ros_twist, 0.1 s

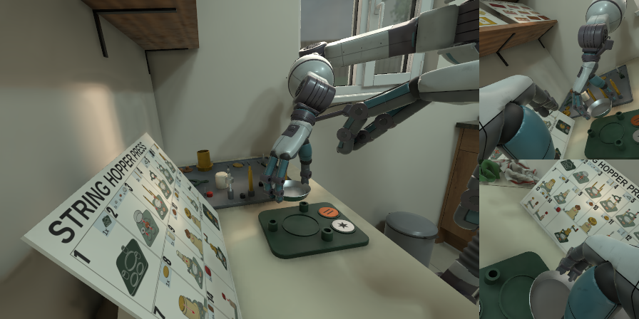R 607 -73 99, -1 0 -100, 83 55 -1, 90, tips 21 3 153, 34 114 155, 9 113 154. L 536 192 233, 26 -36 -90, -51 73 -44, 119, tips 21 14 152, 30 -130 154, 6 -130 154. Base. Camera 742 435 344, -1 -95 -30, -100 4 -7

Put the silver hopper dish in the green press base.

right_twist: {linear: {x: -0.023, y: 0.112, z: -0.100}, angular: {x: 0.01, y: -0.03, z: 0.28}}
right_gripper: {position: 0.076}
right_thumb: {thumb_x: 0.000, thumb_y: 0.000, thumb_z: 0.000}
right_index: {index_x: 0.000, index_y: 0.000, index_z: 0.000}
right_middle: {middle_x: 0.000, middle_y: 0.000, middle_z: 0.000}
left_twist: {linear: {x: 0.000, y: 0.000, z: 0.000}, angular: {x: 0.00, y: 0.00, z: 0.00}}
left_gripper: {position: 0.119}
left_thumb: {thumb_x: 0.000, thumb_y: 0.000, thumb_z: 0.000}
left_index: {index_x: 0.000, index_y: 0.000, index_z: 0.000}
left_middle: {middle_x: 0.000, middle_y: 0.000, middle_z: 0.000}
cmd_vel: {linear: {x: 0.000, y: 0.000}, angular: {z: 0.00}}
